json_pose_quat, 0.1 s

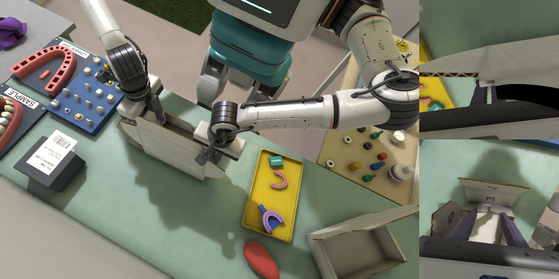R 476 -114 892, 0 13 -99, -100 -6 -1, 60. L 460 93 857, 0 2 -100, 7 -100 -2, 9. Camera 705 143 1541, -39 -13 -91, -49 87 9
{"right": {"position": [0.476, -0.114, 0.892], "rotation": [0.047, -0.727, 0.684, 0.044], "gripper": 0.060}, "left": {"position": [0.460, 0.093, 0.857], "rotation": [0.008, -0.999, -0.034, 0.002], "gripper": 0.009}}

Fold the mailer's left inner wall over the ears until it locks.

{"right": {"position": [0.475, -0.115, 0.881], "rotation": [0.040, -0.727, 0.684, 0.045], "gripper": 0.059}, "left": {"position": [0.461, 0.095, 0.857], "rotation": [0.013, -0.999, -0.033, 0.002], "gripper": 0.006}}
